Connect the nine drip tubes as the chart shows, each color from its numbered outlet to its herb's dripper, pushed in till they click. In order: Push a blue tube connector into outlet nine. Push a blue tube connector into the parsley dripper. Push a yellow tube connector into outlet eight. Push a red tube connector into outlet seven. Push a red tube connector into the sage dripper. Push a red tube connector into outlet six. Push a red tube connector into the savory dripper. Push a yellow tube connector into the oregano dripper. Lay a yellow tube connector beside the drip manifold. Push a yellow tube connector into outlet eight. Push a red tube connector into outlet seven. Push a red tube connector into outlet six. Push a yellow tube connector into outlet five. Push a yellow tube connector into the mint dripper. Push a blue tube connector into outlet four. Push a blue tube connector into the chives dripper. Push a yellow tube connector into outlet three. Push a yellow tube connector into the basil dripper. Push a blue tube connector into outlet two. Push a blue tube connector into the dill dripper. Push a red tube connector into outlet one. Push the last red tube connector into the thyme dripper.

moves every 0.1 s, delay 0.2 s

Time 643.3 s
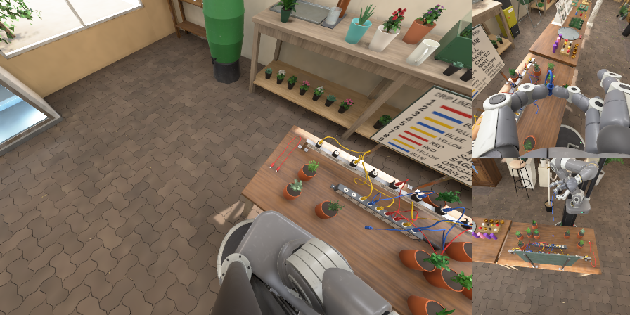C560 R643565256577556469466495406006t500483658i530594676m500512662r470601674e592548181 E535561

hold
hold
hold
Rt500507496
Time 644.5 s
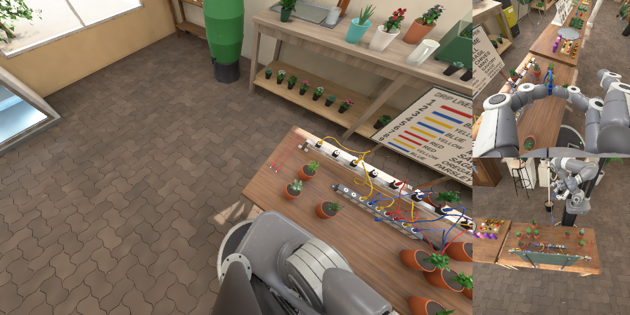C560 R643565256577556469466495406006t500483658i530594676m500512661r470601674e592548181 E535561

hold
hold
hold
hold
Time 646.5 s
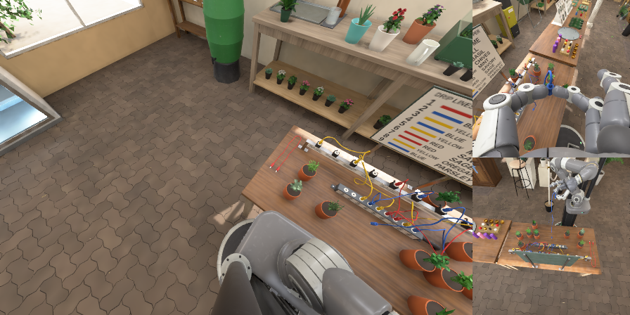C560 R643565256577556469466495406006t500483658i530594676m500512661r470601674e592548181 E535561

hold
hold
hold
hold
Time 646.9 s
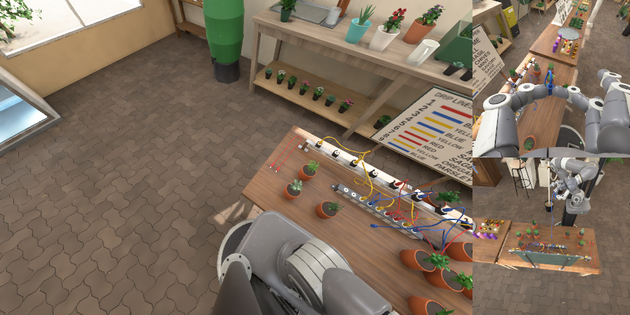C560 R643565256577556469466495406006t500483658i530594676m500512661r470601674e592548181 E535561

hold
hold
hold
hold
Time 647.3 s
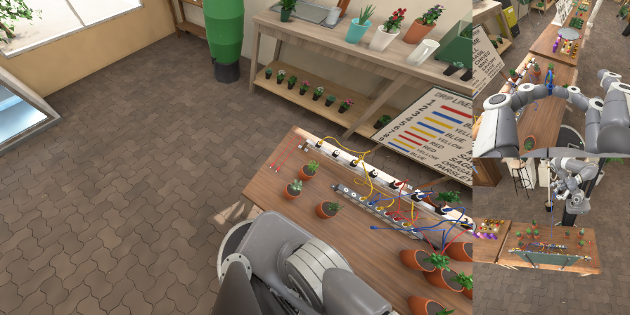C560 R643565256577556469466495406006t500483658i530594676m500512661r470601674e592548181 E535561

hold
hold
hold
hold
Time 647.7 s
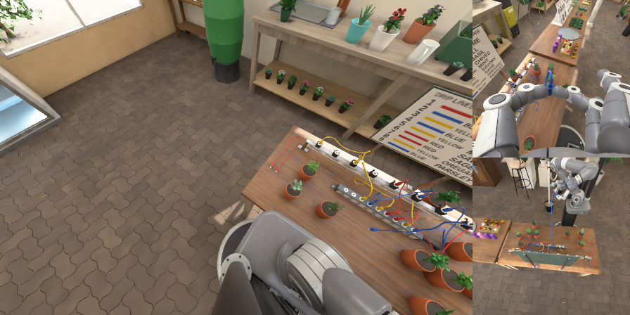C560 R643565256577556469466495406006t500483658i530594676m500512661r470601674e592548181 E535561

hold
hold
hold
hold
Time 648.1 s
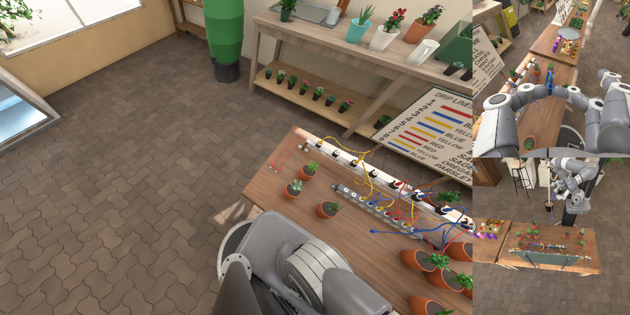C560 R643565256577556469466495406006t500483658i530594676m500512661r470601674e592548181 E535561

hold
hold
hold
hold
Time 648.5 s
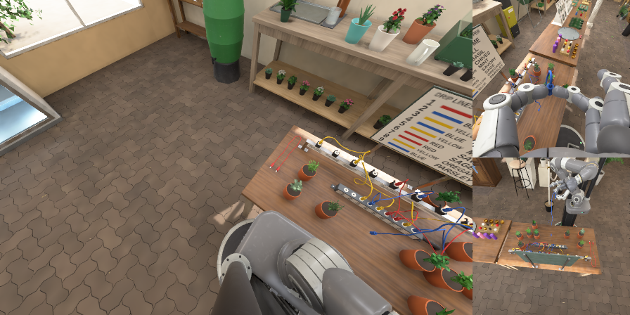C560 R643565256577556469466495406006t500483658i530594676m500512661r470601674e592548181 E535561

hold
hold
hold
hold
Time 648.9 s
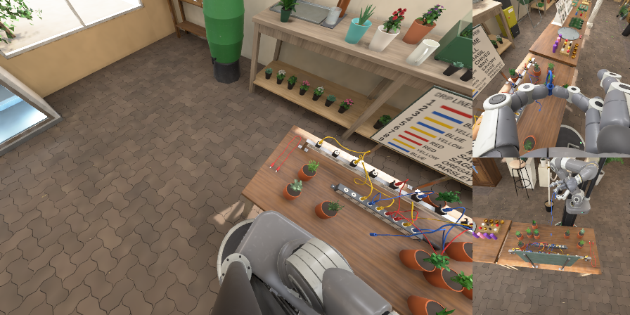C560 R643565256577556469466495406006t500483658i530594676m500512661r470601674e592548181 E535561

hold
hold
hold
hold
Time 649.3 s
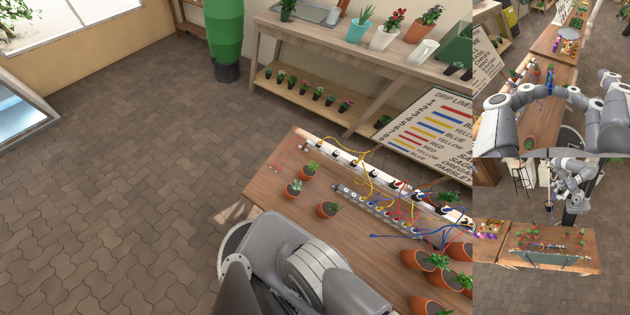C560 R643565256577556469466495406006t500483658i530594676m500512661r470601674e592548181 E535561

hold
hold
hold
hold
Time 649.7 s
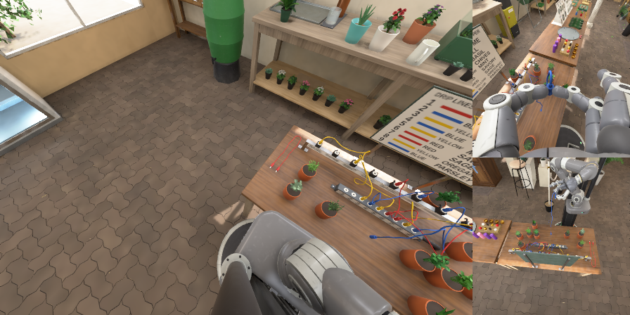C560 R643565256577556469466495406006t500483658i530594676m500512661r470601674e592548181 E535561

hold
hold
hold
hold
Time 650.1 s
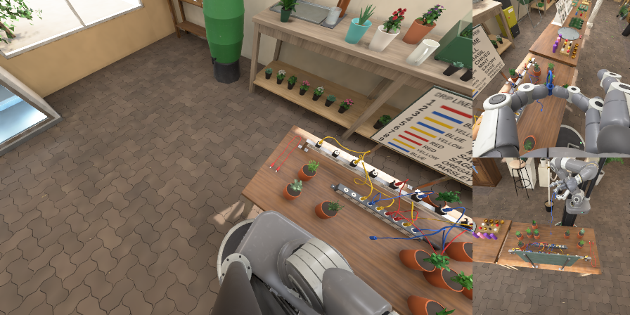C560 R643565256577556469466495406006t500483658i530594676m500512661r470601674e592548181 E535561

hold
R500504499
R500508497
R500513494e506510494
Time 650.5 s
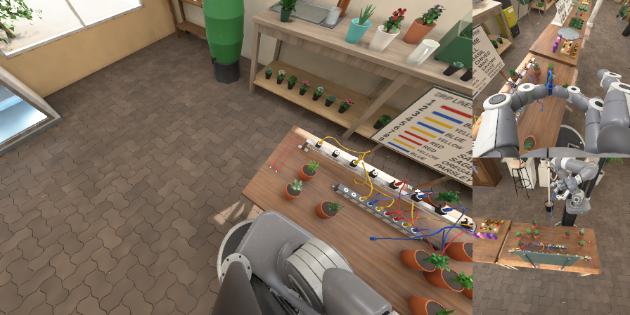C560 R643565256577556469466495406006t500483658i530594676m500512661r470601674e592549181 E535561

R500517492e508513492
R501520491e507514490
R501521490e507515490
R501521491e507515491
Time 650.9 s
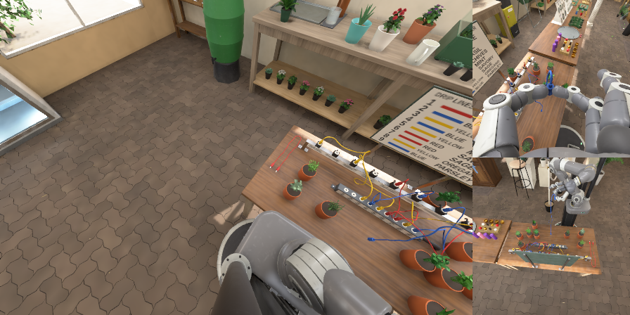C560 R643571254577556470466495406006t500483658i530594676m500512661r470601674e594552178 E535561

R501520492e506514492
R500515494e504510494
R500509496e502506497
Re501502499
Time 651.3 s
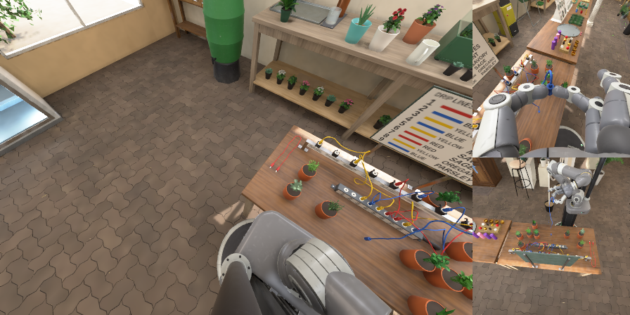C560 R644581249577556470466495406006t500483658i530594676m500512661r470601674e598560173 E535561

R500501500
hold
Rm500487491
hold
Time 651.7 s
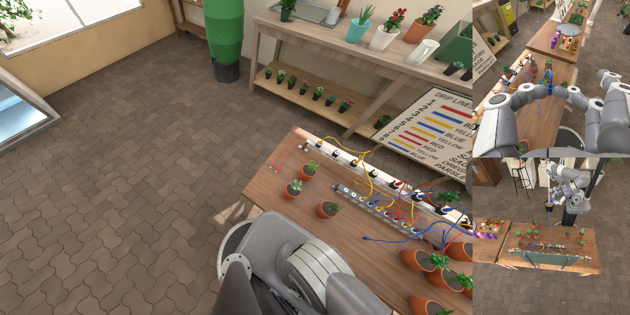C560 R644582249577556469466495406006t500483658i530594676m500512661r470601674e598561173 E535561

hold
hold
hold
hold
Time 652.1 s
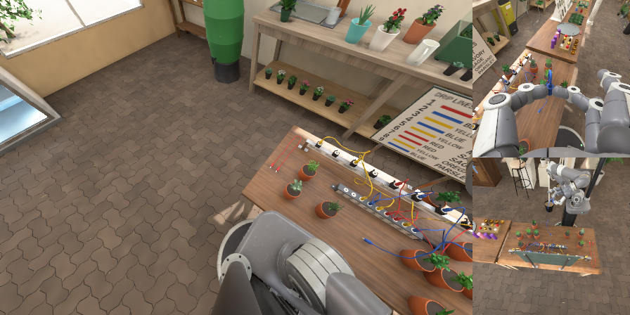C560 R644582249577556469466495406006t500482659i530594676m500512661r470601674e598561173 E535561

hold
hold
hold
hold
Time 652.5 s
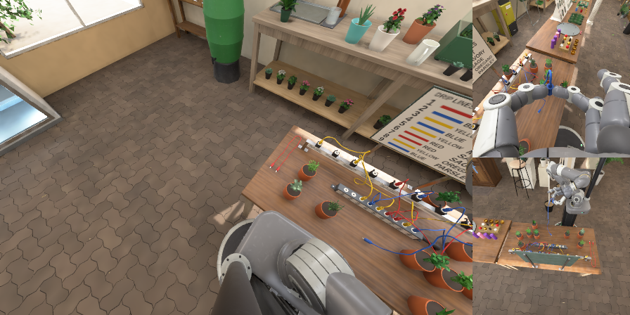C560 R644582249577556469466495406006t500482659i530594676m500512661r470601674e598561173 E535561

hold
hold
hold
hold
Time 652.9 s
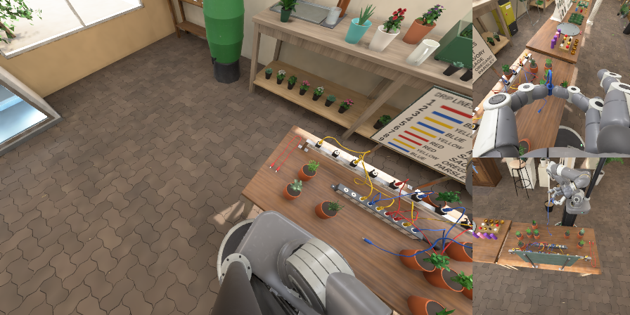C560 R644582249577556469466495406006t500482659i530594676m500512661r470601674e598561173 E535561

hold
R500505499
R501510499
R503518500e503505498
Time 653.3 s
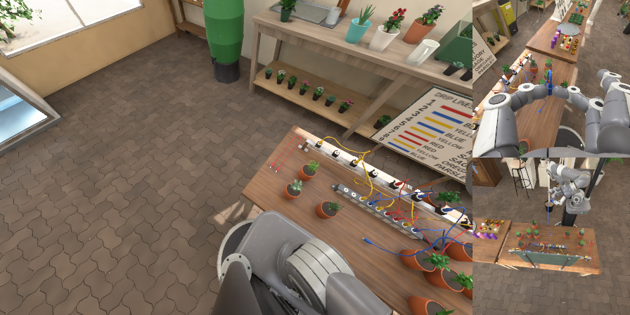C560 R644583249577556469466495406006t500482659i530594676m500512661r470601674e598561173 E535561

R505526500500500501500e503506498
R506531500e503507497
R507533502t500509495m500485491e504506499
R509534506500499501500t500511494m500483489e510507503
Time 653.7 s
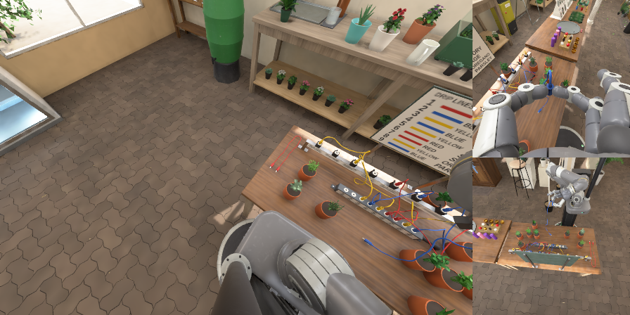C560 R645592248577556469466495406006t500482659i530594676m500512661r470601674e600563172 E535561

R512534512t500512492m500480487e516506507
R517535518501498501500t500514491m500478485e522506514
R520536524501497500500t500515491m500476484e530511519
R519536528500496500500t500516490m500475483e535516523
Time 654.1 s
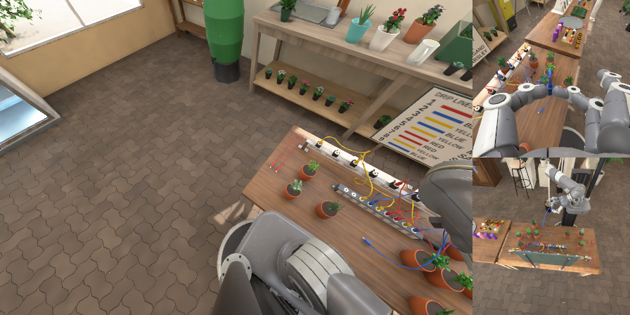C560 R649605251576557469466494406006t500482659i530594676m500512661r470601674e604564174 E535561

R516536530500496500500e535517527
R509535532501497500500e532511532
R502534535501497500500e529505538
R496534537501497500500e527502544
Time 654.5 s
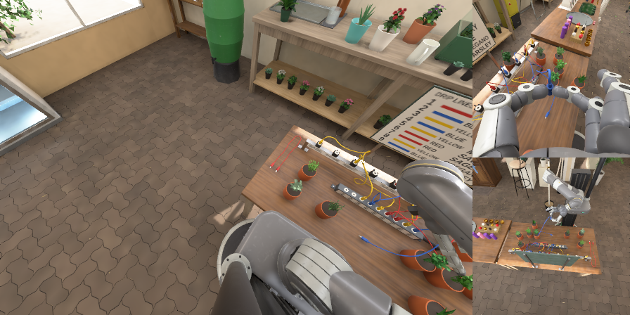C560 R657621263577557472470494405006t500482659i530594676m500511661r470601674e617569185 E535561

R493533538500497500500e524501548
R492533538500497500500e522504551
R492533538e521508550
R493533536501498501500
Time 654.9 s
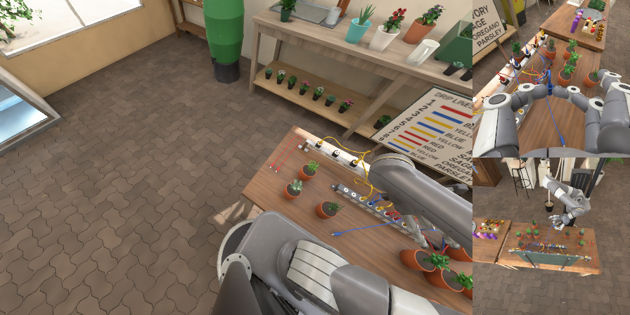C560 R657638280579556475473494404006t500482659i530594676m500511661r470601674e631569211 E535561

R494534533501498501500
R494534529501498501500e514520539
R495534526e514525534
R496534525500498501500e511526533
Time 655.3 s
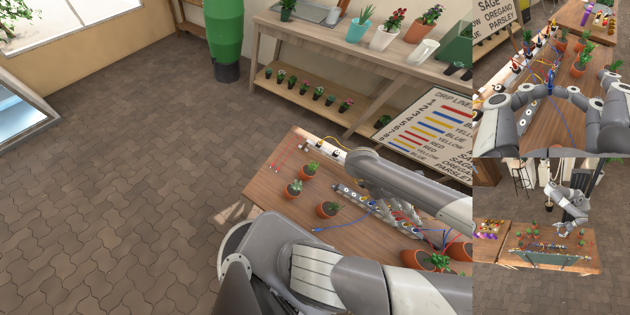C560 R654651294579557476475494403006t500482659i530594676m500511661r470601674e636572228 E535561

R496534524500498500500e509526532
R497536520501498498500e507526530
R499537515501498496500e503519532
R501538509501499494500e499514534
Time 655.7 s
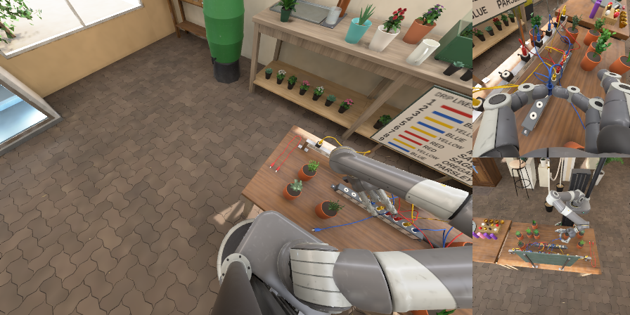C561 R652668306580556478477494403006t500482659i530594676m500511661r470601674e642585248 E535561

R503537504501499493500e498516531
R503534501501499494500e501521521
R502527500501499496500e502521513
R500518499
